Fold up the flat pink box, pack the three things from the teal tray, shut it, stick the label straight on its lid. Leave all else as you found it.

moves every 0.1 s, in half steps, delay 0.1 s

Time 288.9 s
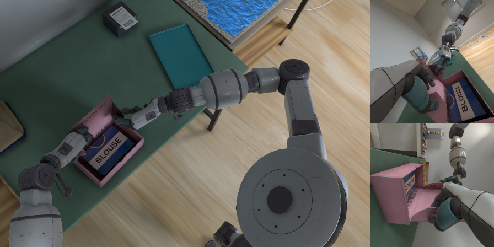C566 R477836398419544538450479416000t521552650i529569653m506572653e642804429 L448826360510592538453538420039t521473654i530414654m506413655e446793210

R493518490509508514500 L506514480510502513500
R493520485510510517500t505519492i500486494e512606446 L509514476514504516500t500498499
R495520485511510519500e514606439 L510516473515504517500t500498500
R500522487510508517500e518592439 L515520475518502520500t500497500
R508522490509504514500e521572446 L522524477520502524500
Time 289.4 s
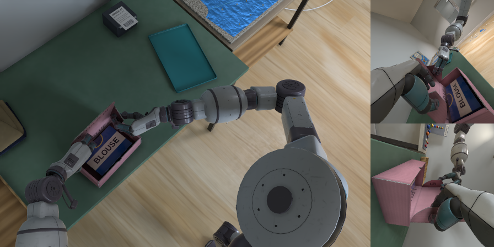C566 R476839395416529546448478418000t521552650i529569653m506571653e645824419 L449829354498587549446540426038t521472653i530414654m506413655e449794200

R513524490510502511500e523554454 L528530478521500526500
R513526490509502509500 L528532480523500527500
R513526490508502507500 L524532480523502527500
R513526490506500504500 L523528478520502524500t501500500i500498500m500498500
R509522491508500503500 L521496464513500514500t501505500i500494500m500494500
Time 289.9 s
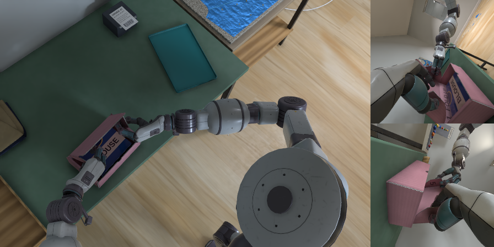C566 R480843392414518548449480417000t521552650i529569653m506571653e651837408 L455837349479573565435540435037t521471653i530414654m506413655e455797187

R506520495510500502500 L512464446t501509500i500491500m500492500
R505516497512500501500t507520491m500494498 L488454435t500509500
R503512501511500499500 L463460434t500507500
R499510503511500499500t507521491i500484493m500493498 L441464439496496495500t500502500m500499500e518458452
R500510504511500499500 L434466449490490492500t500499500
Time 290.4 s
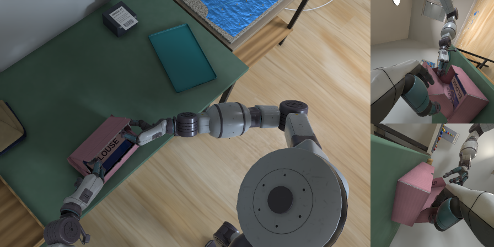C566 R481845391413511549450487414000t521552650i529569653m506571653e653839405 L452828333475569568434539436056t522481653i530404655m506405655e462791171

R500510504508500498500 L452466478482484489500
R500510504506500499500 L472468506476478487500
R500510504506500499500 L483470521474476486500
R500510504 L488470526473472484500
L490468531470470483500
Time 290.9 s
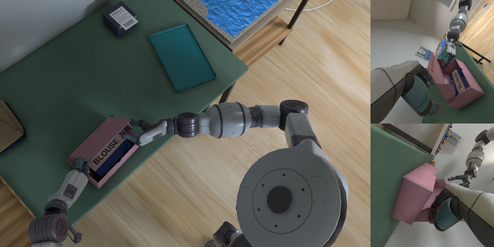C566 R481845391413506549451493413000t521552650i529569653m506571653e653839405 L443819330474584548452532419055t522480653i530404655m506405655e459782171

L490466535467466482500
L489460543464462479500
L490458549460458476500e449480614
L493460552458458475500e450474631
L494464554458458475500t500502500i500499500m500498500e457468636
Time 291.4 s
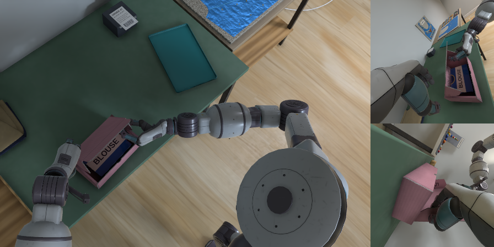C566 R481845391413506549451493413000t521552650i529569653m506571653e653839405 L440810340482598510487507401055t522480653i530404655m506405655e448779194

L500474557458458475500t500505500i500495500m500494500e465466639
L506482561458458475500t500508500i500492500m500491500e475466646
L518500569458458475500t500510500i500490500m500490500e485470644
L528514575460458476500t500511500i500489500m500490500
Rt508522491 L539532579463462477500t500511500i500489500m500489500
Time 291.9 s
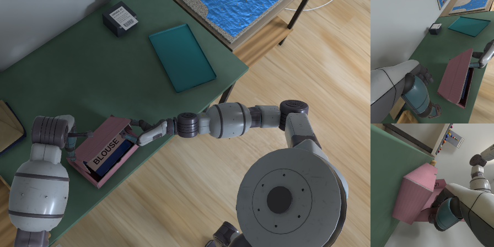C566 R481845391413506549451493413000t521552650i529569653m506571653e654839405 L443805354510595469524468408074t522489653i530394655m506394655e439770231

L546544580467464480500t500511500i500489500m500489500
L549550578467466482500t500511500i500489500m500489500
L549550578470466483500t500509500i500492500m500492500
L549552577470466483500e533512615
L548550575470466483500e540512609
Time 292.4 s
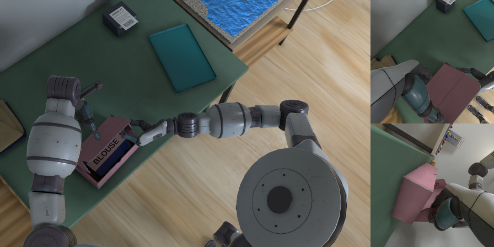C566 R481845391413506549451493413000t522552650i529569653m506571653e654839405 L458816375542576451542436436108t521506653i530377655m506378655e444772267

L548550575470468483500
L545548569473470484500
L528530542483480492500
L509508514
hold
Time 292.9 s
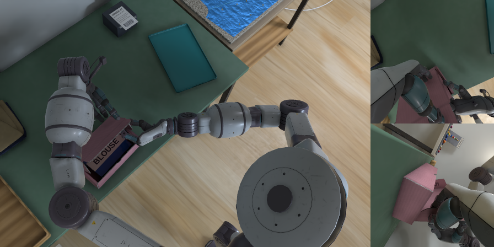C566 R482845391413506549451493413000t522552650i529569653m506571654e654839405 L469826391563558448545418464109t521507653i530377655m506377655e455777294

hold
L498502501500500500500
hold
Lt500501500i500498499
Lt500510497i500488495m500493497
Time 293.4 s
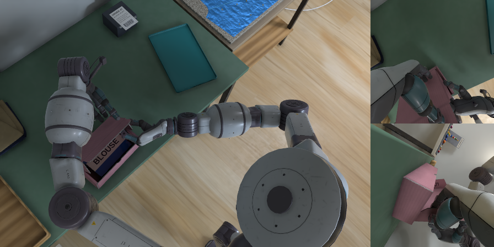C566 R481845391413506549451493413000t522552651i529569653m506571654e654839405 L469826390563558448545419463109t521507653i530377655m506377655e455776294

Lt498522491i500475486m500482491
Lt500530483i500469479m500472484
Lt501526482i500480484m500474483
Lt500515487i500487489
Rt509522490 Lt500506492m500490492
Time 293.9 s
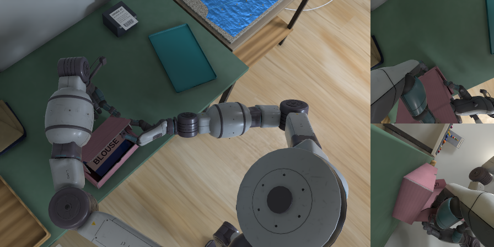C566 R481845391413506549451493413000t522552651i529569653m506571654e654839405 L469826390563558448545419463119t522541636i530345634m506347637e455776294

Lt500502496
hold
hold
L504510489501500502500t500496503i500503504m500504504
L506518480503500503500t500493507i500507507m500507507
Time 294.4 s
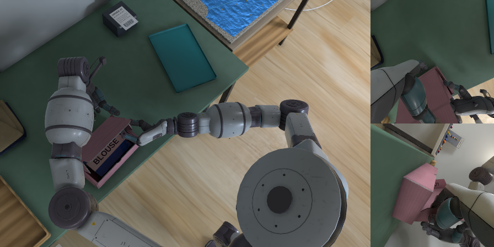C566 R481845391413506549451493413000t522552650i529569653m506571654e653839405 L469826390563559448545419463119t521544630i530341631m505340632e455776294

L506520475503498503500t500490510i500506506m500507507
L509516476503498503500t500497504i500507506m500505505
L515518480505498506500t500496503i500505504m500505504
L520522482507500510500t500497501i500504502m500502500e484504466
L519522484512500516500t500501499i500502501m500501501
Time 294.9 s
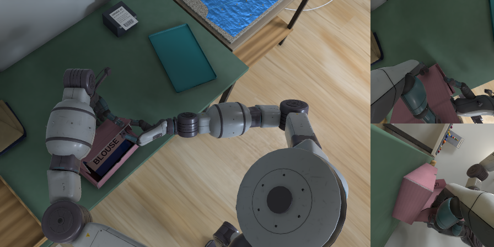C566 R481845391413506549451493413000t522552650i529569653m506571654e654839405 L472831384560564452550423460119t521535639i530350640m505350641e451780285

L515522489516500521500t500498502m500501501
L508528494519500522500t500495503i500503502m500502501
L503534497519500522500t500487507i500508504m500505502
L495536503516500519500t500484509i500510505m500506502
L490530507513500514500t500488507i500506502m500503501
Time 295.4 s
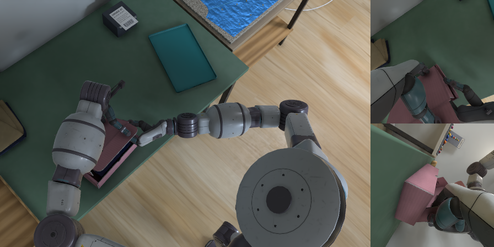C566 R481847391413507549451493413000t525552651i529569653m506571654e653839405 L474838383546580462563440450119t521535639i530357643m506353642e447781275

L495498504503500503500t500494503i500498499m500499499
R500496500500500500500 L500464500494500492500t500501500i500493498m500497501
L497450503491500491500t499504498i500498502m500501504e503472516
Rt503522490 L495454504i500504504m500506506e501472513
L500466500500500500500i500509507m500510507e498480501
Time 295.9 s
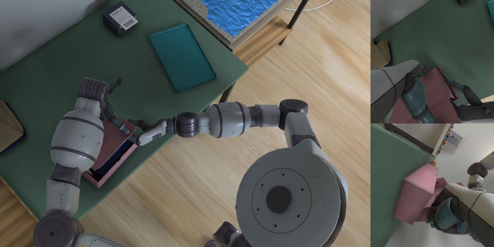C566 R481846392413506549451494413000t526552651i529569653m506571654e653839406 L473832384548579462562439450119t521535640i530356645m506354645e447779276

L503480497504500505500i500511507m500511507
R500502500 L505484496505500506500i500511506m500511506
L506486495505500506500i500512504m500511503
L506486495506500508500i500511502m500511501
L506486495506500508500i500510501m500511501
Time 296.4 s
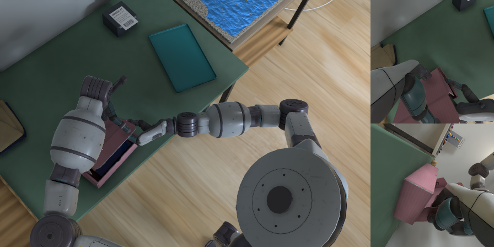C566 R481846392413507549451494413000t525552651i529569653m506571654e653839406 L474827383544583465564444448119t521536639i530374654m506372654e446775274

L506486495505500506500i500509500m500511500
L506486495505500506500i500509500m500511500
L506484495505500506500i500510500m500511500
Rt502522490 L506484495505500506500i500510500m500510500
L506486495505500506500i500510500m500510500
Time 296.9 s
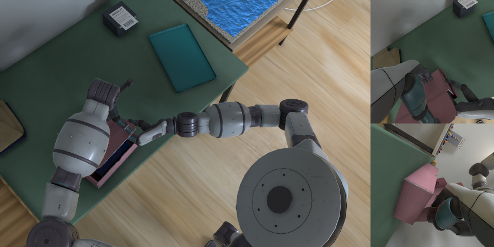C566 R481846392413507549451494413000t525552651i529569653m506571654e653839406 L475823382538587470568451445119t521536639i530390655m506390654e445773271

L506488495505500506500i500510500m500511500
L505486496505500506500t501500500i500510500m500511500
L506486495505500506500t501491505i500506500m500502500
L506486495506500508500t500499500i500501500m500501500
L506486495506500508500t500497501i500502500m500502500
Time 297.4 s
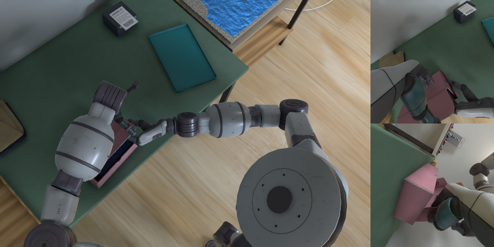C566 R481846392413507549451494413000t525552651i529569653m506571654e653839406 L477819380532591474571459443108t522531642i530404655m506402655e444771268

L506486495505500506500t500496502
L506486495505500506500t500491505
Lt500490506
Lt500491506
Rt501521490 Lt500492505
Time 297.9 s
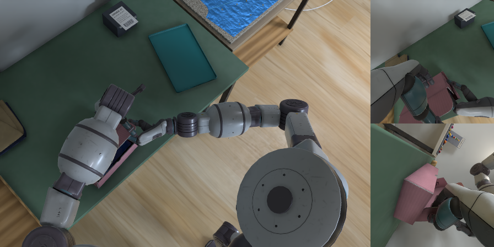C566 R481846392413507549451494413000t525552651i529569653m506571654e653839406 L478816379527594479573466441097t521522647i530405655m506405654e443769266

Lt500493503
Lt500492503
Lt500492503
L500498500t500490502
L502498499t500491501
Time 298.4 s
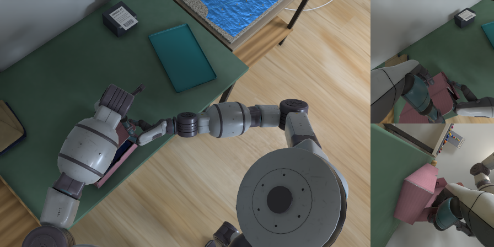C566 R481846392413507549451494413000t524552650i529569653m506571654e653839406 L478816379527594478573465441085t521511653i530405655m506405654e443769266

Lt500491500
Lt500491500
Lt500490500
Lt500490500
Rt500521491 Lt500490500
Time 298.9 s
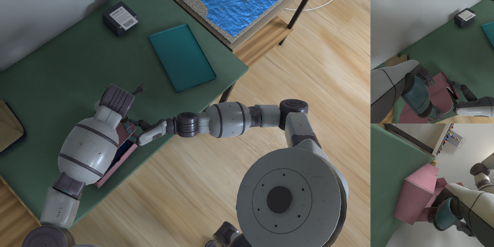C566 R481846392413507549451494413000t524552650i529569653m506571654e653839405 L478816379527594478573465441069t521495654i530405655m506405654e443769266

Lt500490500
Lt500489500
Lt500491499i500507499m500504499
Lt501481497i500514497m500507498
L500502500503500503500t500499500i500498500m500499500e498492496
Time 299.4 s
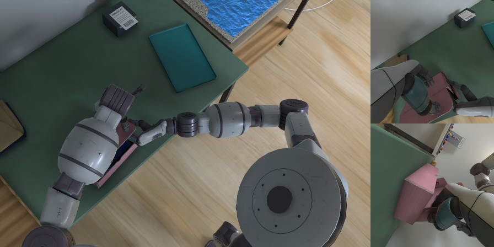C566 R481846392413507549451494413000t524552651i529569653m506571654e653839405 L478816379527594478573465441050t522479653i530409654m506407654e443769266

R498496501 L502508499510498513500
R497492503 L504514498518498525500
R495490504 L507516497522498529500
R495490503 L509516496524500528500
R496492502 L506518495524500528500
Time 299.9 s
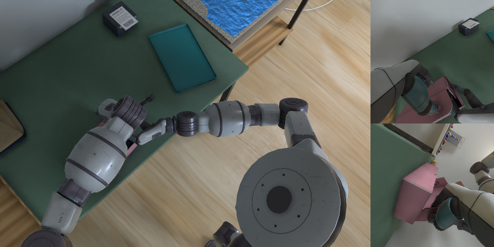C566 R481845392413507549451494413000t524552651i529569653m506571654e653838407 L478819379510599492578487439054t521479653i530405654m506405654e443769263

Rt499521490i500485494 L503524497522500528500
L498536501514500520500e499516494
L490548507t500496499e502518499
L482550513495500494500e504520505
L479546516484500481500t500495499e504518509
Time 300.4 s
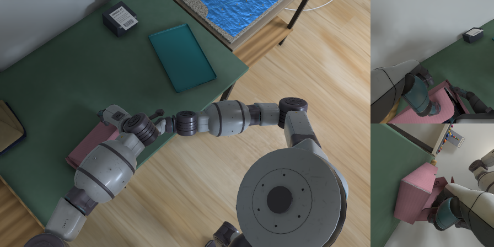C566 R480844392413507549451494413000t524552651i529569653m506571654e652838407 L477826380495600504579507439056t521481653i530405654m506405654e442773261

L477542517482500475500t501495500e505514515
Rt501521491i500486494m501492496 L476542515484498479500
Rt500522491i500485494m501491496 L484534508491498491500t502489501
Lt502483501
L496522500502500504500t503479500
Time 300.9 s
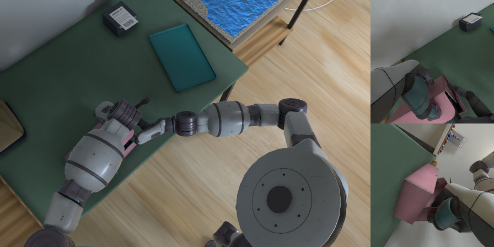C566 R480846393413506549450495413000t525552651i531569653m507571654e652838406 L474831383513599490578484440066t520492653i530405654m506405654e443775264

Lt503476500
Lt504475499
Lt504473499
Lt504472498
Lt505470498
Lt505469497
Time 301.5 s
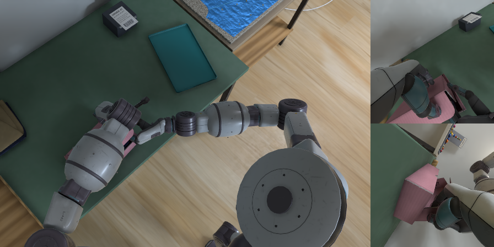C566 R480846393413506550450495413000t526552651i531569653m507571654e652839406 L474831383513599490578483439063t520488653i530405654m506405654e443775264

Lt505468497
Rt499523490i498484494m499490496 Lt505467496
Lt506467495
Lt506466495
Lt506467495
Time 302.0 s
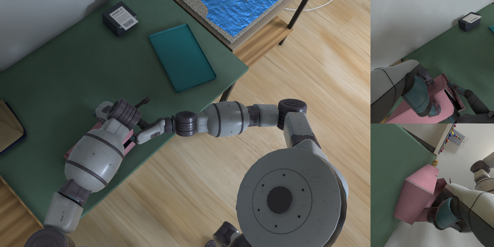C566 R480846393414506550450495414000t525551652i529568654m506570655e652839406 L474831383514599490578483439058t520484654i530405654m506405654e443774264

Ri500484493 Lt506467495
R505482491 L487526506t506467494
R502476495 L479528512502500504500t506466494
R500472496 L476532515500500500500
R499470494 L474536516500500500500t506466494
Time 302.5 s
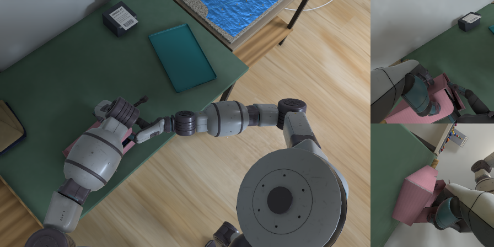C566 R479845394414506551449496414000t526551652i530568654m506569654e651839406 L473831384515598489577481439056t521482653i530405654m506405654e443774265

R502470490 L477536513
L484536508503498505500t506464493
Lt506462493
hold
hold
R505472487 L485538507503500507500
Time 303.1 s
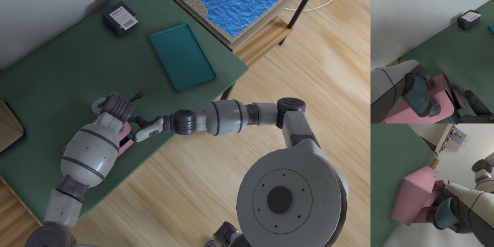C566 R478844395414505551449497414000t527550652i530568654m506568654e650838407 L472831386518597486576477439059t521484653i530405654m506405654e444775267

R504468489 L479540516503504505500
R502466490 L473542523502506504500t506460492
R500468491 L473544523501506502500e504512509
R501470488 L478542519502504504500t507456492
R505470487 L483540510
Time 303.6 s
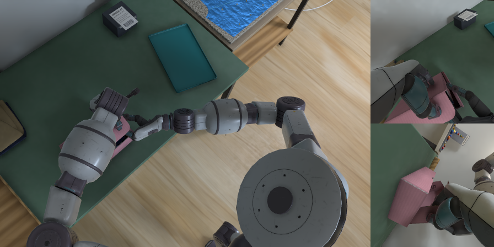C566 R477843396414505551448497414000t528550652i530568654m506567654e649837408 L470831389521596482571472435064t520490653i530405654m506405654e445774270

hold
Lt507453492
hold
hold
Lt507452491
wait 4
Lt506452490
Lt506451490
hold
hold
R504484489494496501500 L490526502505500506500t507451490
